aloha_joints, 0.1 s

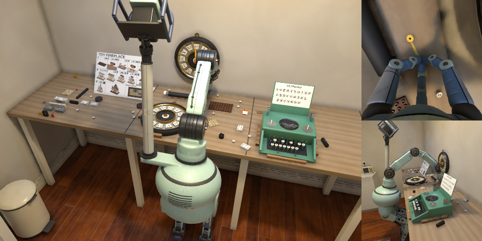R joints -1 41 81 33 32 20, 635 90 798, 31 30 -90, 71 -71 1, 3, tips 0 -10 147, 9 5 147, -7 4 146. Torso joints 182. Base. Camera -1063 -244 1858, 77 23 -60, 27 -96 -2
[-0.025, 0.710, 1.420, 0.574, 0.561, 0.356, 0.02, 0.000, -0.010, 0.147, 0.009, 0.005, 0.147, -0.007, 0.004, 0.146, 0.182, 0.000, 0.000, 0.000]

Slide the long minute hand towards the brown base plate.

[0.018, 0.707, 1.429, 0.603, 0.577, 0.295, 0.04, 0.000, -0.010, 0.147, 0.008, 0.005, 0.147, -0.010, 0.005, 0.147, 0.182, 0.000, 0.000, 0.000]
